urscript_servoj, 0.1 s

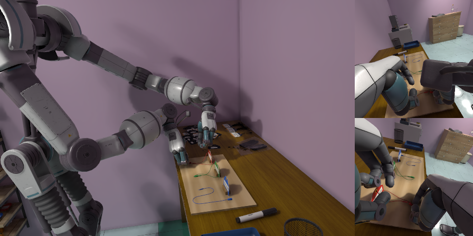R joints 30 -1 -52 85 -17 -114 142, 564 76 10, 31 8 -95, -4 -99 -10, 0, tips 24 48 133, 27 68 135, 9 54 85. L joints 55 36 -64 77 102 -63 -46, 634 95 79, -31 -16 -94, -30 95 -6, 3, tips 24 -41 133, 27 -75 135, 9 -54 92. Torso joints 564. Base. Camera 621 -949 535, -8 96 -28, 100 6 -8
servoj([0.5185, -0.0248, -0.9086, 1.4752, -0.2964, -1.9984, 2.4785]) # right
rq_move(255) # right
set_thumb([0.024, 0.048, 0.133]) # right
set_index([0.027, 0.068, 0.135]) # right
set_middle([0.009, 0.054, 0.085]) # right
servoj([0.9639, 0.6343, -1.1146, 1.3373, 1.7736, -1.0957, -0.7985]) # left
rq_move(249) # left
set_thumb([0.024, -0.041, 0.133]) # left
set_index([0.027, -0.075, 0.135]) # left
set_middle([0.009, -0.054, 0.092]) # left
set_torso([0.564])
set_base([0.000, 0.000, 0.0000])

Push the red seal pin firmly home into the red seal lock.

servoj([0.5163, 0.0175, -0.9075, 1.5173, -0.2779, -1.9920, 2.4479]) # right
rq_move(254) # right
set_thumb([0.025, 0.052, 0.131]) # right
set_index([0.028, 0.064, 0.133]) # right
set_middle([0.009, 0.055, 0.083]) # right
servoj([0.9453, 0.6303, -1.1229, 1.3439, 1.7602, -1.0700, -0.7833]) # left
rq_move(250) # left
set_thumb([0.025, -0.042, 0.133]) # left
set_middle([0.009, -0.054, 0.093]) # left
